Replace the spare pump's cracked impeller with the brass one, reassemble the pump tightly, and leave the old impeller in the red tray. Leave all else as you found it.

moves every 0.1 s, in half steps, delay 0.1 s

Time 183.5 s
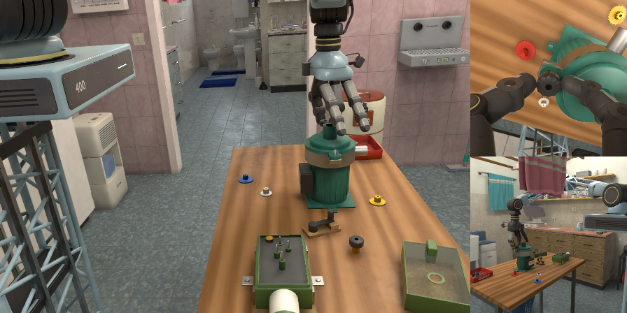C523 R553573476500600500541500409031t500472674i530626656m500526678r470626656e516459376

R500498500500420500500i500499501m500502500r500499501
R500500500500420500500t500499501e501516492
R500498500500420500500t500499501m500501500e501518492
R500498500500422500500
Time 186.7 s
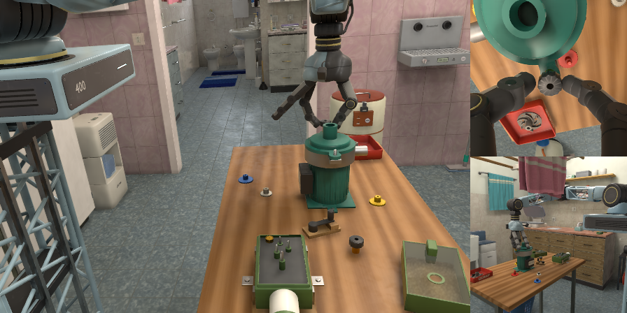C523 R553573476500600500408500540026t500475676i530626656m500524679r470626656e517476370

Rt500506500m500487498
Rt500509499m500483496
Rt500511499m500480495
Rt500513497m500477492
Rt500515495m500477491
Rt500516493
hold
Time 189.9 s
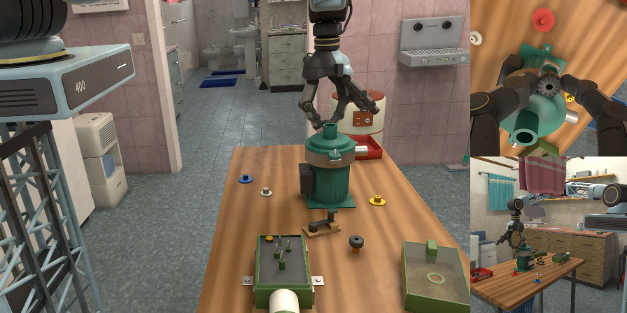C523 R552573476500600500596500527022t500478677i530626656m500523680r470626656e517467372

hold
R500502497t500501499m500497498
Rm500499500
R500502497500500500500t500499500m500499500
R502502499m500499500
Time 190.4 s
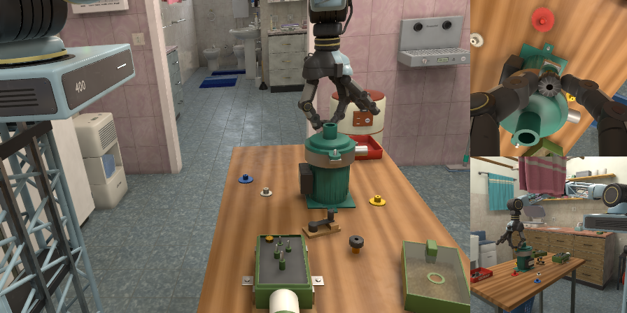C523 R552573476500600500596500527024t500477677i530626656m500524680r470626656e517467372

Rt500499500m500499500
R503500500m500501500
Rt500497500m500503500
Rt500495499m500505499
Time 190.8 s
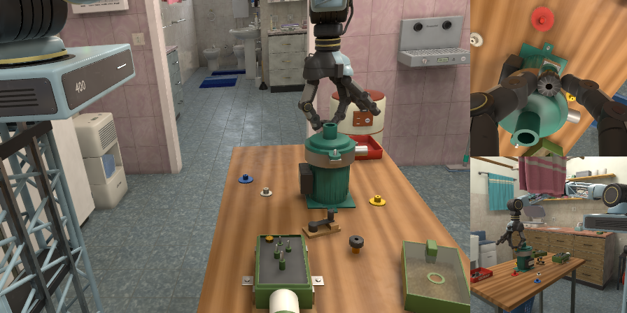C523 R553573476500600500596500527027t500475678i530626656m500524681r470626656e517467372

Rt500492498i500499501m500505498r500499501
Rm500504498
Rt500496499
Rt500501500i500499501m500497499
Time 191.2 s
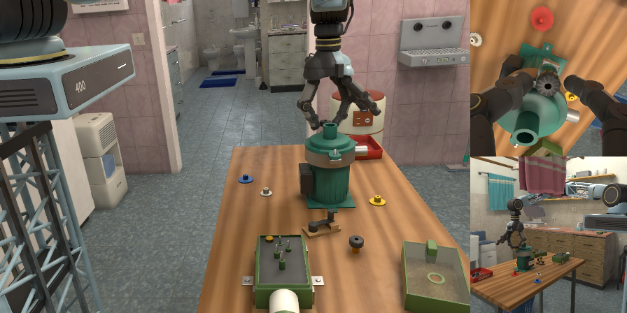C523 R553573476500600500596500527037t500469676i530626656m500529679r470626656e517467372

Rt500506500m500493499
R502500499t500509500m500490500
Rt500511500m500494500
Rt500505500m500495500
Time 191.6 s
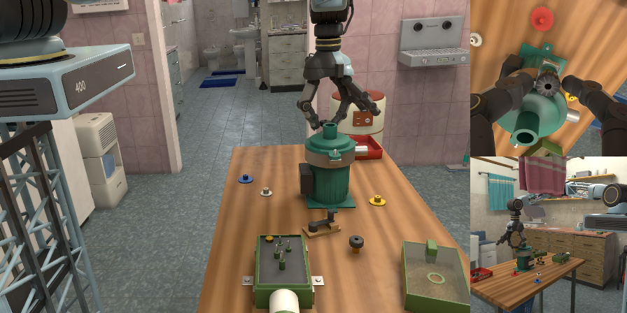C523 R553573476500600500596500527027t500473676i530625657m500523678r470625656e517467372

Rt500508497i500499501m500486495r500498502
R500500500t500523489i500496503m500463481r500493506
Rt500537479i500492506m500446463
Rt500540477i500493506m500443459r500493506
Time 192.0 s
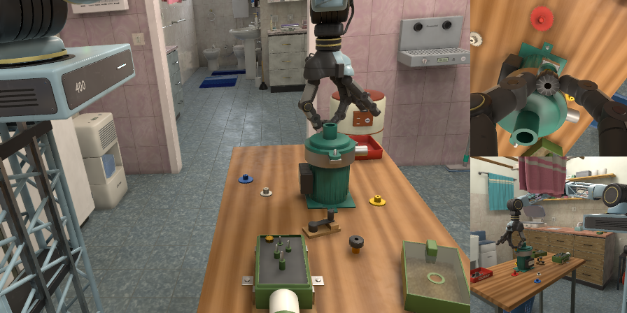C523 R553573476500600500596500527022t500475676i530624658m500520678r470623658e517467372

R500498500500512500500t500540477i500492506m500443459r500492506
R500496500500530500500t500539478i500492506r500492506e499496498
R500496500500542500500i500492506r500492506
R500496500500546500500i500492505r500492505e500494503
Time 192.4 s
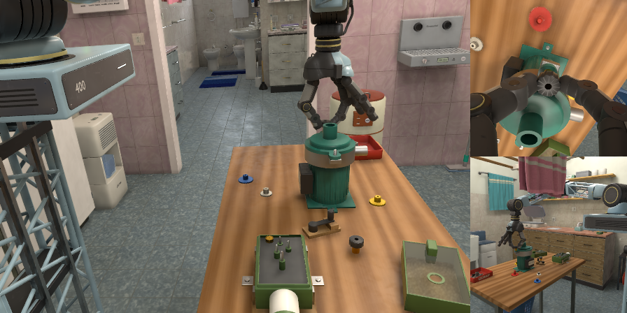C523 R553573476500600500599500516020t500477675i530614666m500520677r470614666e517467372

R500496500500534500500i500492505r500492505
R500496500500516500500i500493504
Ri500492504r500494504
hold
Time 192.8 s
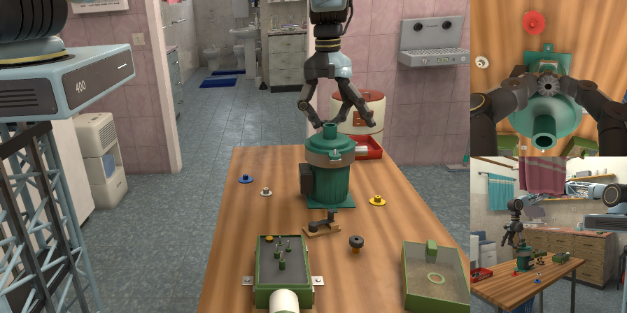C523 R553573476501600500600499494020t500477675i530604672m500520677r470605672e517466373

Ri500494503r500496502
Ri500494502r500500499
R500498500498506501500
R500498500498522501500i500497501r500498500
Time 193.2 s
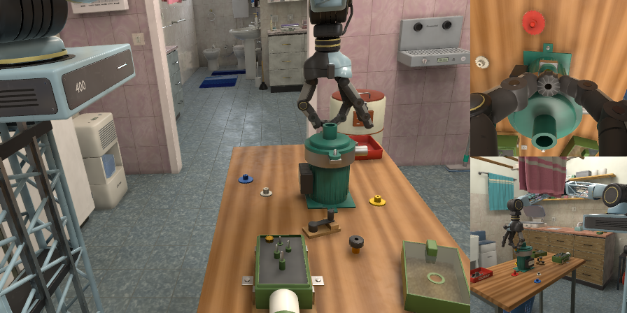C523 R553573476500600500600500493020t500477675i530596676m500520677r470600674e517466373

R500496500500538500500r500495502e499496498
R500496500500546500500r500494503
R502498499501544502500
R500498500501528502500
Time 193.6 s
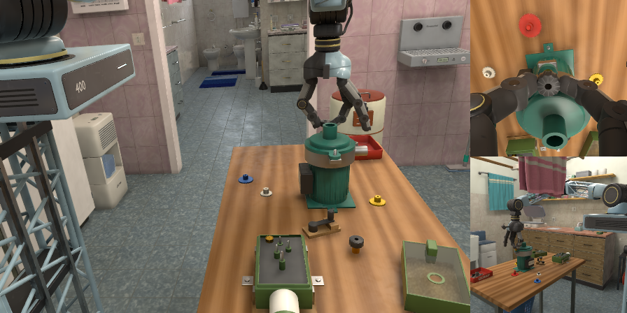C523 R553573476500600500596500472020t500477675i530595676m500520677r470597675e517465373

R502496499500512500500
hold
hold
Rt500529486m500456475
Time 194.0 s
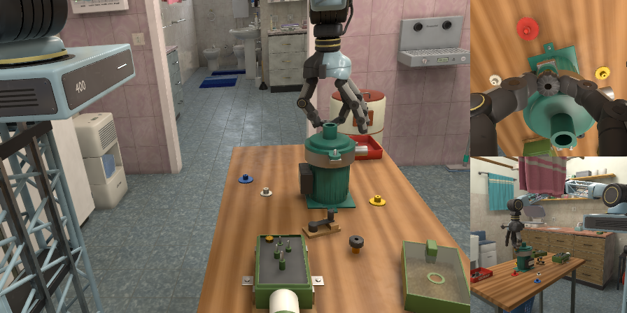C523 R553573476500600500592500461020t500477675i530595676m500520677r470595676e516464374

Rt500509497m500486495
Rt500499500m500500501
Rm500501500
R500498500t500500499
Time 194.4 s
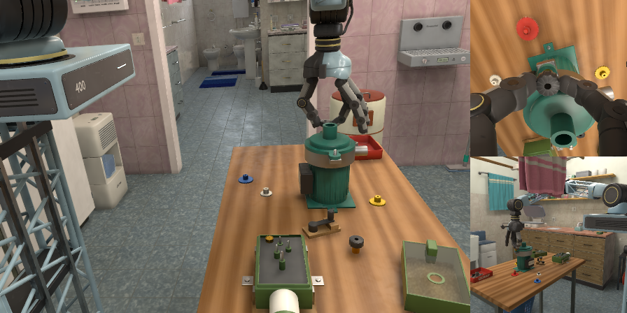C523 R553573476500600500592500461022t500475675i530595676m500521678r470595676e516464374

Rt500500499m500500499
Rt500498499m500502499
R500494500t500493500i500511494m500509500r500511494
R500464500500498500500t500492500i500520489m500510500r500519490e493486492
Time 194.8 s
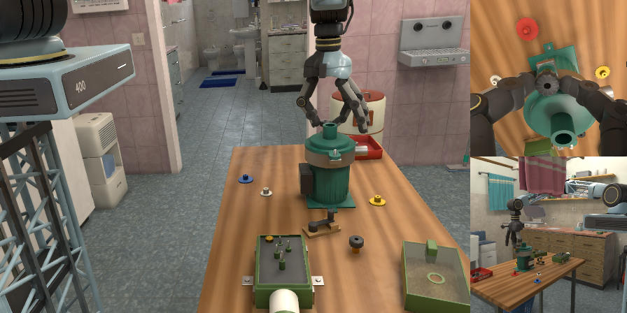C523 R553573476500600500592500460027t500472675i530595676m500523677r470595676e516463374

R499436493500492500500t500494501m500507501r500523486e486472483
R499430462500476500500t500498501i500515491m500502500r500516489e472466458
R499446425500462500500i500512491e459474430
R499478398501454502500t500501500i500510492r500505496e453494414
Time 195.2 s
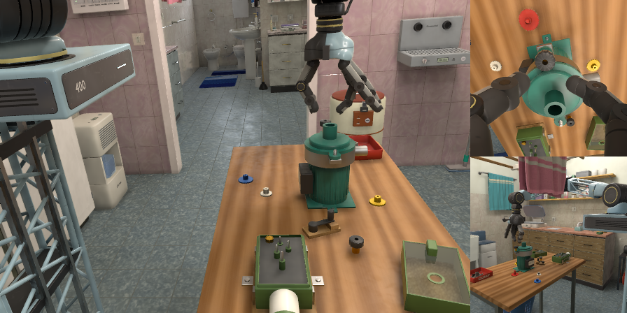C523 R553559468501600500597499476041t500466676i530618663m500531678r470616664e511457365

R500510389500454503500t500501500r500504497e454510416
R498532391498454501500r500505496e455522420
R498540393500454500500r500505496e452528420
R497546395500452500500i500501499r500505496e453530427
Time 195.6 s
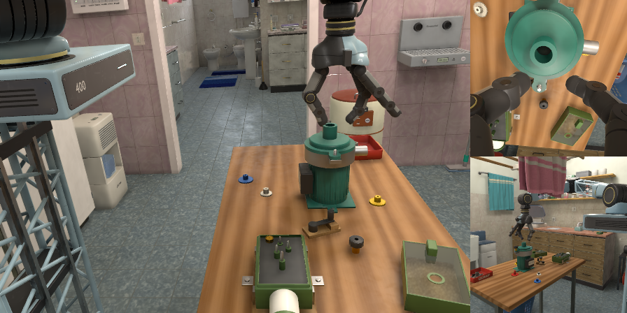C523 R553563448500600500600500506040t500467676i530624658m500531678r470620661e503459351

R498550396498452501500e456536433
R499556401498454501500e456536440
R499562403500454500500e457534447
R499566406499454498500e457534450
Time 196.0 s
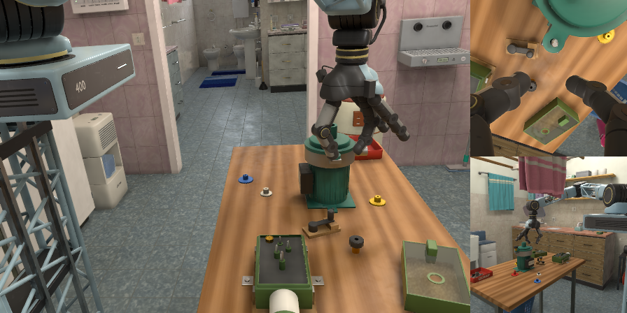C523 R553575425499600500591500541040t500467676i530624657m500531678r470624657e493467336

R498570412499454498500e461540454
R499578419500454500500e466544461
R500584429500454500500e473546468
R498586449499460498500e489548484
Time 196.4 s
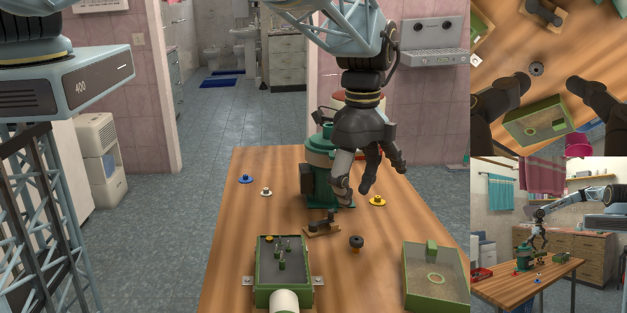C523 R553591407499600501572500569040t500467676i530625657m500531678r470624657e485476326

R499576472499470498500e496544493
R501544489499484498500e502526499
R500514497
hold
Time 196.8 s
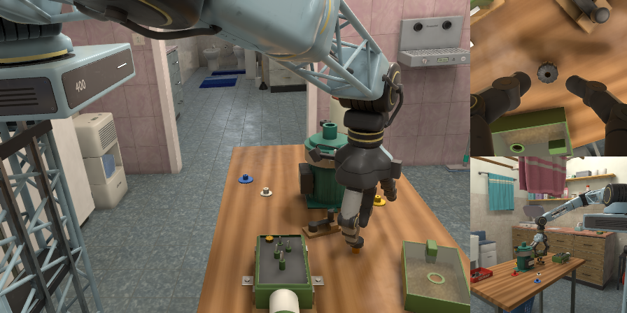C523 R553603401500600500558500582040t500467676i530625657m500531678r470624657e483484323

R498502501500500500500
hold
hold
R497508500
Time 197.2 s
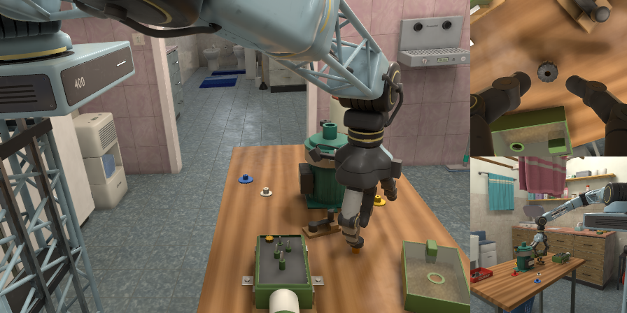C523 R553603401500600500558500582040t500467676i530625657m500531678r470624657e483485323

R499520498e500516500
R499530498e500526500
R500530500
R500522500
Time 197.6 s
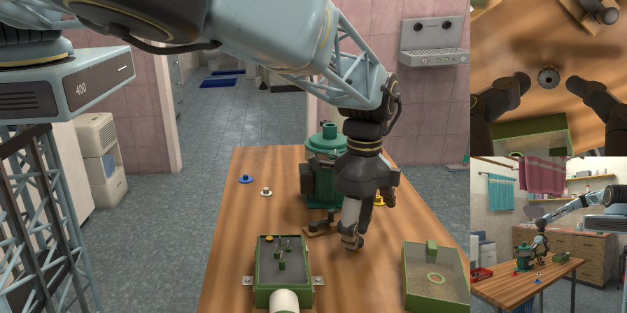C523 R553609401500600500558500582040t500467676i530625657m500531678r470624657e483489323

R500514500
hold
hold
hold
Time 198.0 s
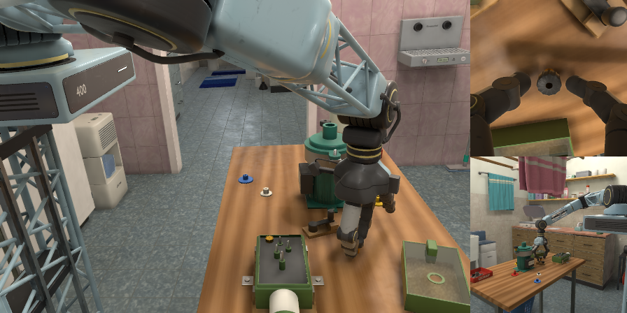C523 R553611401500600500558500582040t500467676i530625657m500531678r470624657e484490324

Rt500510500i500502498m500488500r500502498
hold
hold
Rt500505500m500495500
Rt500507499m500492499
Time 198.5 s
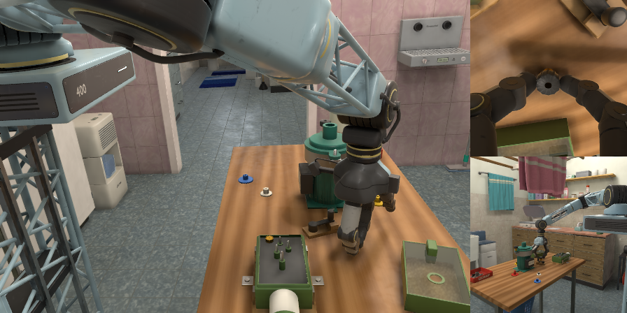C523 R553611401500600500558500582025t500474676i530626655m500523679r470626655e484490324

Rt500509499m500488498
Rt500511498m500485497
Rt500511498m500482495
Rt500512496m500479492
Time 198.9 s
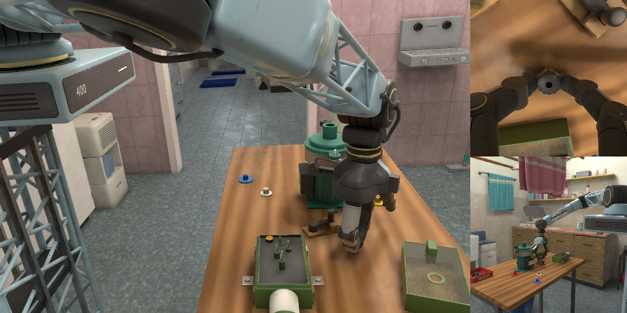C523 R553611401500600500558500582023t500476677i530626655m500522680r470626655e484490324

Rt500512495m500478491
hold
hold
R500478500
R500454500
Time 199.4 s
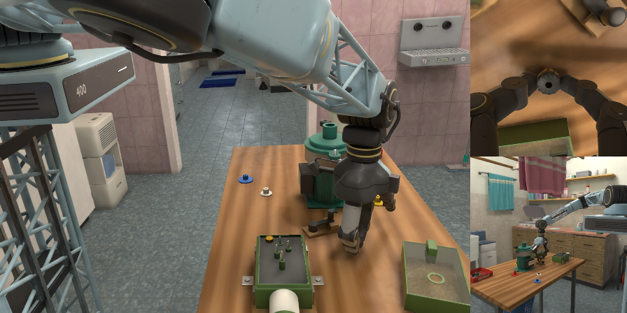C523 R553611401500600500558500582022t500476676i530626655m500521680r470626655e484490324

R500436500e493456495
R500436500e489458493
R502458499e496476498
hold
